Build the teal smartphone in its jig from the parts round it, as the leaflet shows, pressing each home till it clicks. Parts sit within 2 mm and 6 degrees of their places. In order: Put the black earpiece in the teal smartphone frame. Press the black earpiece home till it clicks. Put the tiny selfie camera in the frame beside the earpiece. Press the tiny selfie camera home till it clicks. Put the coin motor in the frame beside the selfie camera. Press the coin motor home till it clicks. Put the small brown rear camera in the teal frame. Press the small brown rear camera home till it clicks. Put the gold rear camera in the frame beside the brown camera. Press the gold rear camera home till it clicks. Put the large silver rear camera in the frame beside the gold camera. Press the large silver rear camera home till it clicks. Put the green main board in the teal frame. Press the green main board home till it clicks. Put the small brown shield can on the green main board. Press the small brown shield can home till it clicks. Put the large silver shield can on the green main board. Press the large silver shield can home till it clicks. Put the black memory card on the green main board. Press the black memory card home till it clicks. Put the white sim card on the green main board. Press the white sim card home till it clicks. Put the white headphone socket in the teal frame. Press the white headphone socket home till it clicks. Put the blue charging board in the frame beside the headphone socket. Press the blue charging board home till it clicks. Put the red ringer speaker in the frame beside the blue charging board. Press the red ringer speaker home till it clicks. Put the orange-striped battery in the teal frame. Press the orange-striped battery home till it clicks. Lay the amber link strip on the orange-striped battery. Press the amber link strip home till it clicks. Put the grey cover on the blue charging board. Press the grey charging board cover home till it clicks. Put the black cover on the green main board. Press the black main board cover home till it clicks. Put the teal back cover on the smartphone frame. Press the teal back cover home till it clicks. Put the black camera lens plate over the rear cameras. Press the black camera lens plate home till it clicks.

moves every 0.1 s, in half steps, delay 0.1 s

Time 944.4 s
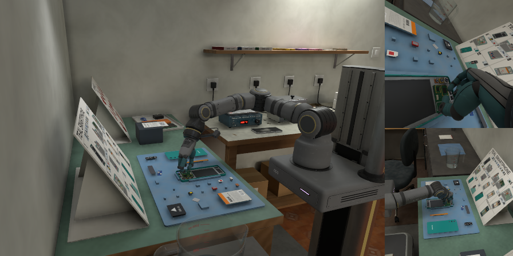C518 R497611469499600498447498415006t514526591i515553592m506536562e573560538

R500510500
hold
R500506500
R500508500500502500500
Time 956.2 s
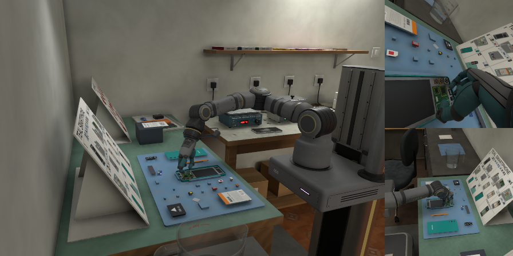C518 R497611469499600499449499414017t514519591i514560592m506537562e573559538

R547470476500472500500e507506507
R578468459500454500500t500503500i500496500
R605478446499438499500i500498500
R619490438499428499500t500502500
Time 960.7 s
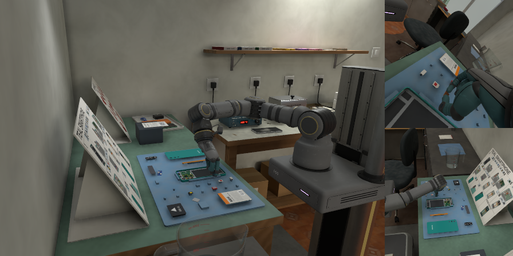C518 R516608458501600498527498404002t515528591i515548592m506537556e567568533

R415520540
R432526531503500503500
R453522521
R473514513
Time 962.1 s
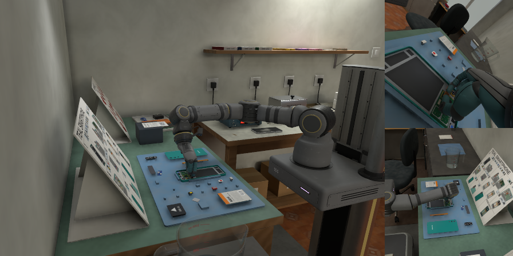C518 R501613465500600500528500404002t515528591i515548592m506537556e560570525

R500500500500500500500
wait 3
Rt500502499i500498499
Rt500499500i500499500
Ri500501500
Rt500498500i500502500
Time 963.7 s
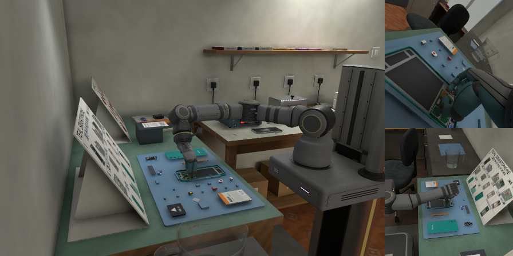C518 R501613465500600500528500404006t515526591i515553592m506536561e560570525

R484488518508492503500m500500501
R483492520
R487496516507496501500
hold
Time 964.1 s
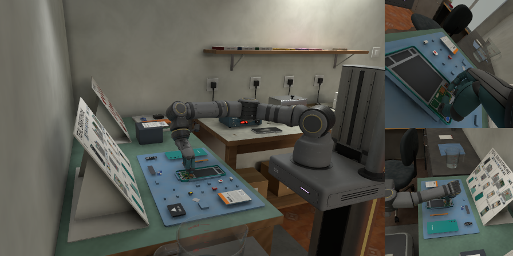C518 R498611468499600504532504405006t515526591i515553592m506536562e559568523

hold
hold
hold
R506504503499500501500
R511510503
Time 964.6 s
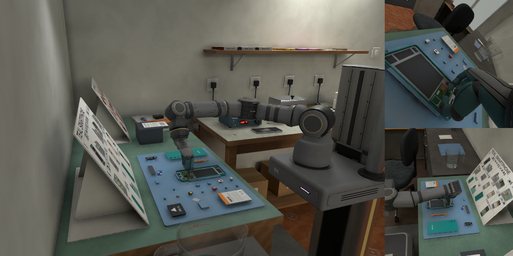C518 R498611469499600505532506405006t515526591i515553592m506536562e558567522

R511514503
R507514501
R501516501
R500518500
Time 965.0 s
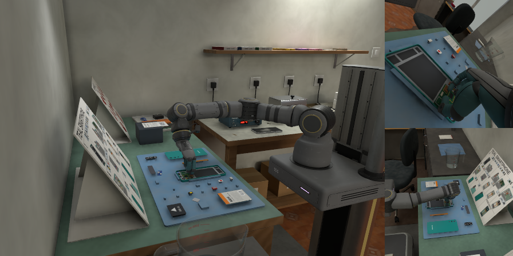C518 R499613469498600505532505405006t515526591i515553592m506536562e559568524

R500520500
R500522500
R500524503i500501501
R500526503
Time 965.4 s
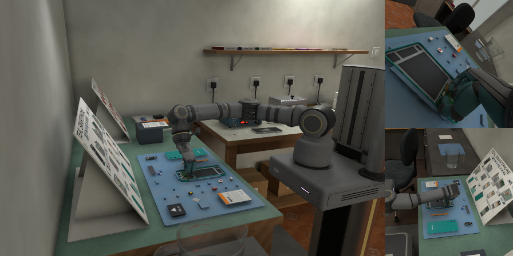C518 R499614469498600504532504405006t515526591i515552590m506536562e559569524

Ri499502503
Ri499503504
hold
hold
R499498501503500500500t500497500i499507505
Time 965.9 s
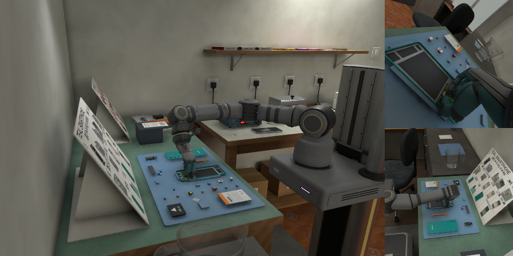C518 R499615469498600503532503405005t515526590i515551589m506536562e559569524

R500474494500502500500t500496500i498508505e503494503
R503456469497518500500i498509505e503488506
R506448435497538500500t500499500e510480510
R510460394496566499500i500499499e509472511
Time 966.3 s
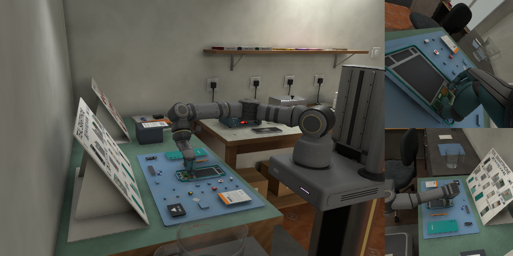C518 R499611467499600502527503404013t514522590i514559594m506536562e560568525

R514478359494588500500i501496497e504466504
R515496337492602500500e500444492
R518510332490604501500e491426469
R517518361489584503500
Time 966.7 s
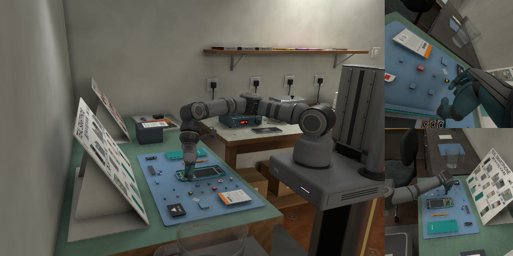C518 R501608445500600502481502402011t515523590i514556592m506536562e560563525

R514520398489560503500
R508514443492534503500
hold
hold
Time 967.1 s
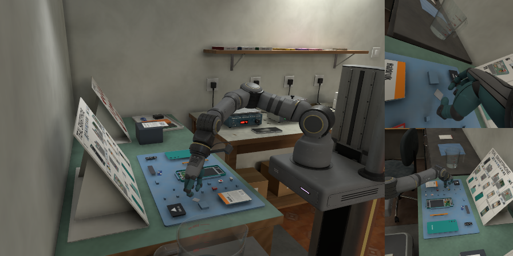C518 R503610429499600498450497414011t515523590i514556591m506536562e558552519

hold
R500500500
hold
R501504499
R506512497501502499500
R507520496
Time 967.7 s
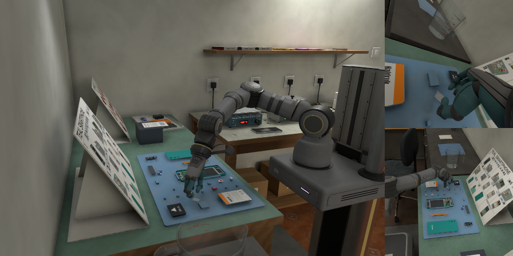C518 R503611429498600497448497414011t515523590i514556591m506536562e558552518

R504524499
R503524500
R500518500
R500512500
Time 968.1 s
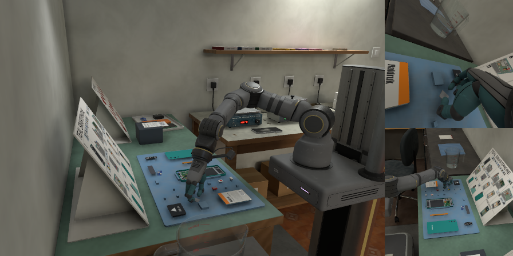C518 R504614428499600498448498415011t515523590i514556591m506536562e558552517

hold
hold
Rt500502499i501497499m500500499
Rt500506498i501493497m500500498
Rt501511496i502489495m500500497
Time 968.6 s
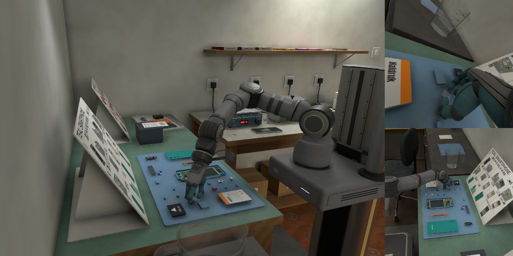C518 R504615428499600498448497415010t515523590i515556591m506536562e558552517

Rt500499501i499502501m500500501
Ri499506503
hold
Ri499506502
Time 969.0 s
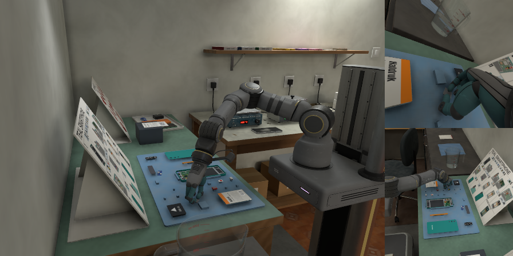C518 R504616428499600498448497415004t515527589i515551589m506536562e558552517

R499504501i499505503
R499504501
Rt500499501
Rt500498501
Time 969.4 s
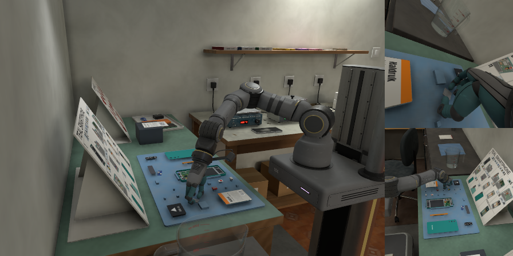C518 R504615428498600498448497415009t515524590i515556591m506536562e558552517

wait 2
Rt500504501i500496501
R500502500
R499498501t500504500i500495500
R499494501i501494500
R500488503i501494500
R500482500t500498500i500499500
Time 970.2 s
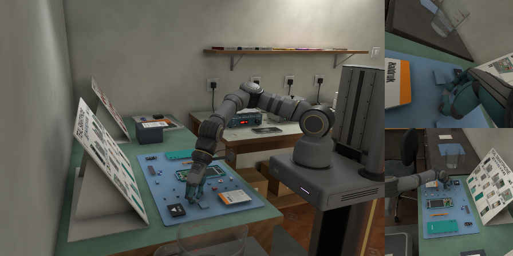C518 R504615428499600498448497415004t515527591i515552592m506536562e558552517

R500478500t500500499i500498498m500500499
R500478503t500502498m500500497
R497478514500508500500t501503498i501496498e509492511
R493480530500516500500m500500497
